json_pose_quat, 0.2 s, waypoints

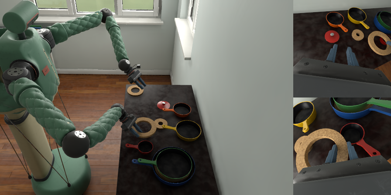R 730 -274 78, 64 -33 -69, -46 -89 0, 31. L 771 93 180, 66 -39 -64, -51 -86 0, 30. Camera 709 -1317 1267, 5 76 -65, 100 -5 2
{"right": {"position": [0.730, -0.274, 0.078], "rotation": [0.094, 0.894, -0.215, 0.383], "gripper": 0.031}, "left": {"position": [0.771, 0.093, 0.180], "rotation": [0.113, 0.874, -0.242, 0.407], "gripper": 0.030}}

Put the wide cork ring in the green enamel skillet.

{"right": {"position": [0.758, -0.318, 0.086], "rotation": [0.095, 0.893, -0.215, 0.383], "gripper": 0.022}, "left": {"position": [0.772, 0.093, 0.180], "rotation": [0.114, 0.874, -0.241, 0.407]}}
